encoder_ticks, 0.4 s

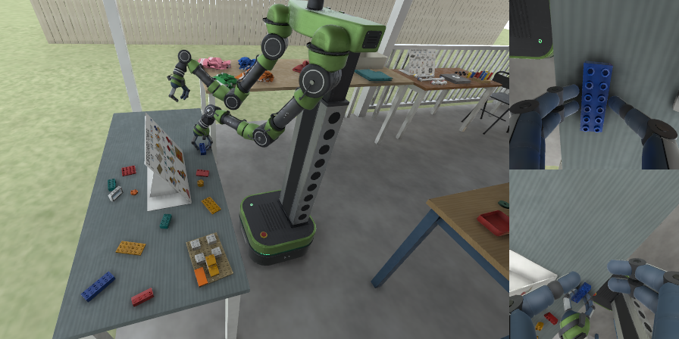R joints 32 26 102 41 -109 128, 551 -438 222, 0 0 -100, -76 -65 0, 30, tips 0 -24 130, 12 23 131, -12 23 130. L joints -54 25 70 -32 -70 -124, 465 -220 23, 0 0 -100, 100 -5 0, 37, tips 0 27 146, 12 -27 146, -12 -27 147. Torso joints 577. Base. Camera 604 980 879, -28 -71 -65, -95 31 8
2415,2347,3213,2509,807,3505,30,0,-24,130,12,23,131,-12,23,130,1430,2333,2839,1679,1249,640,37,0,27,146,12,-27,146,-12,-27,147,577,0,0,2048

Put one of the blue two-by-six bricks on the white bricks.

2415,2347,3213,2509,807,3505,31,0,-24,130,12,23,131,-12,23,131,1429,2333,2834,1678,1254,643,13,0,20,145,12,-21,146,-12,-21,146,577,0,0,2048
